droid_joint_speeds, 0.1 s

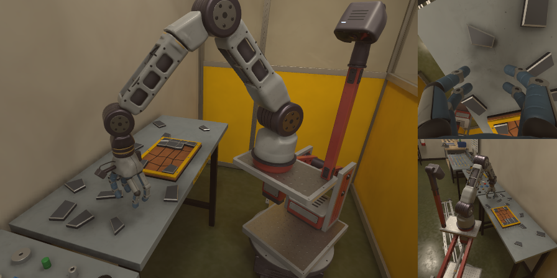R joints 14 35 103 1 43 60, 836 -132 59, -2 2 -100, 26 -96 -2, 60, tips 18 -38 146, 18 38 147, -18 38 147, -18 -38 146. Torso joints 361. Base. Camera 1051 476 546, -59 -68 -43, -76 65 2

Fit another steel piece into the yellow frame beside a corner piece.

[-0.17, 0.24, -0.32, -0.07, 0.05, 0.37, 0.52, 0.000, 0.000, 0.000, 0.000, 0.000, 0.000, 0.000, 0.000, 0.000, 0.000, 0.000, 0.000, 0.000, 0.000, 0.000, 0.00]
